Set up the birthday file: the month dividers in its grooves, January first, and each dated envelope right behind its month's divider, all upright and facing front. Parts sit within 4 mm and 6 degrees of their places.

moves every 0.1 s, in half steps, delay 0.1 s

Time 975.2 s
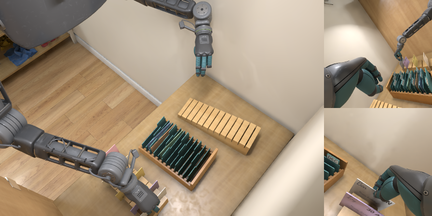C559 R476725292505600496575494434000t515541624i523553626m507553625r490540562e369660334 L524691405500587450499550587008t515465624i524442625m506442625r490460566e450650490

R506414515
R513412534502500498500r500501497
R519420551504500499500
R526434571505498497500
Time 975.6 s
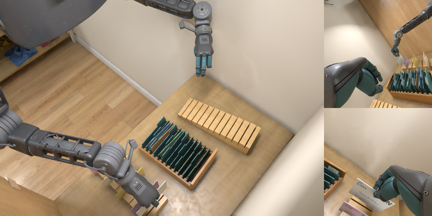C559 R477708297506600497575494434000t515541624i524553625m506553625r490541559e367660335 L524691405500587450499550587008t515465624i524442625m506442625r490460566e450650490

R530446581505498495500r500501498e513508524
R533462590507498493500
R535472592507498493500
R536486596507498493500r500501499
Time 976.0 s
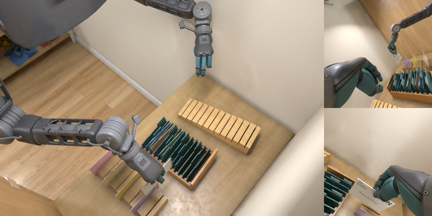C559 R484698314510600501575493434000t515541624i524553625m506553625r490542556e371662342 L524691405500587450499550587008t515465624i524442625m506442625r490460566e450650490

R536494598507498495500e522508528
R536504596509498493500e521502507
R537512591507498493500e522498487
R530524581507498495500e524496477
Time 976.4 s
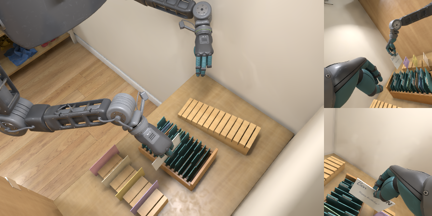C559 R491697334514599506576493435000t515541624i524553625m506553625r490543556e375663345 L525691405500587450499550587008t515465624i524442625m506442625r490460566e450650490

R523530564e522498485
R512530538e514500500
R507524521
R503514507
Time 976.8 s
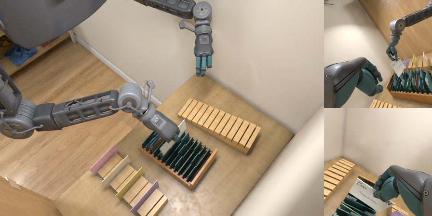C559 R495703346516598508576493435000t515541624i524553625m506553625r490543556e379663343 L525691405500587450499550587008t515465624i524442625m506442625r490460566e450650490

R500506500
hold
hold
hold
hold
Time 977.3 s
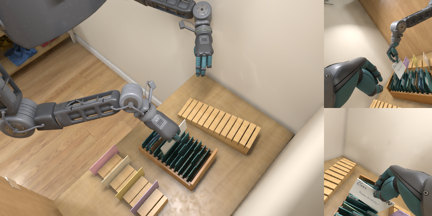C559 R495704346516598509576494435000t515541624i524553625m506553625r490543556e379663344 L524691405500587450499550587008t515465624i524442625m506442625r490460566e450650490

hold
R498514502501498496500
R498530502499496494500
R496552501
R500566500
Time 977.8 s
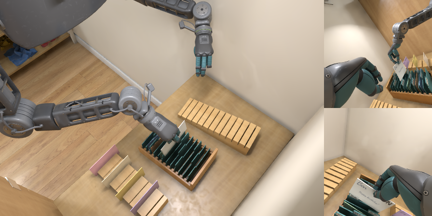C559 R495710347518598508577491437000t515541624i524553625m506553625r490543556e377663344 L524691405500587450499550587008t515465624i524442625m506442625r490460566e450650490

R500574500
R498572498
R495556495e502500500
R493540493498502500500e500500498
